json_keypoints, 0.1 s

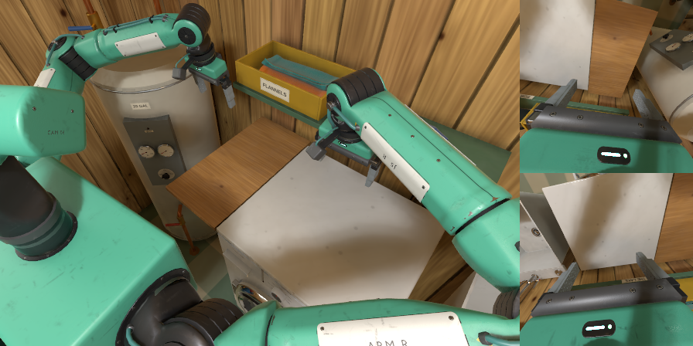R 517 -274 410, 17 -3 -98, 12 99 -1, 110. L 578 141 416, 18 -2 -98, 12 99 1, 108. Base. Camera 52 -377 899, 54 39 -75, 56 -83 -3
{"right": {"points": [495.8, -270.1, 528.1, 508.7, -338.1, 410.5, 524.5, -209.1, 409.5]}, "left": {"points": [556.6, 143.4, 533.8, 585.8, 205.0, 416.2, 570.6, 77.9, 415.5]}, "base": [0.0, 0.0, 0.000]}

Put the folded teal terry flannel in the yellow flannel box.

{"right": {"points": [495.6, -269.4, 528.1, 508.5, -337.4, 410.5, 524.3, -208.4, 409.4]}, "left": {"points": [555.8, 143.1, 534.1, 585.1, 204.7, 416.4, 569.9, 77.6, 415.7]}, "base": [0.0, -0.1, 0.000]}
